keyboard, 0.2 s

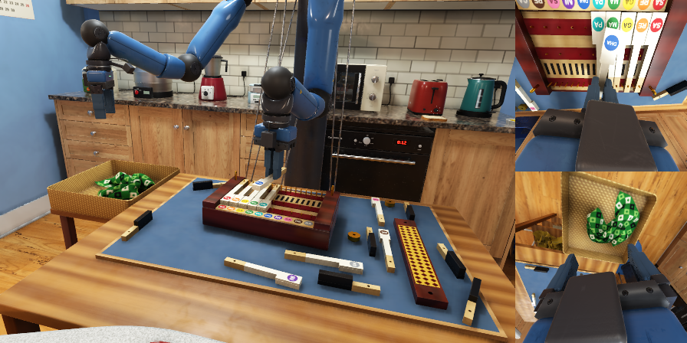R -465 174 1002, 0 100 0, -15 0 99, 94. L 49 278 776, 0 100 1, -87 -1 50, 11. Base. Camera 401, 1 33 94, 100 -3 0

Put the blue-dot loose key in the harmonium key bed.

L> d15 f11 s20 q7 x5
